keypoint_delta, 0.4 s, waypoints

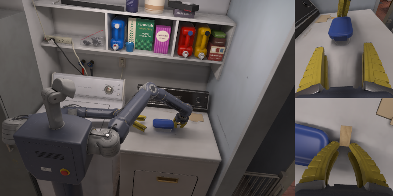R 344 1078 1242, -4 94 34, 99 0 12, 26. L 75 1064 1220, 94 34 3, 3 0 -100, 100. Camera 2028, 5 55 83, 100 -8 0

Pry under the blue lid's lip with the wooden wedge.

R471500500503500498493501499 L500500500500500505500500496
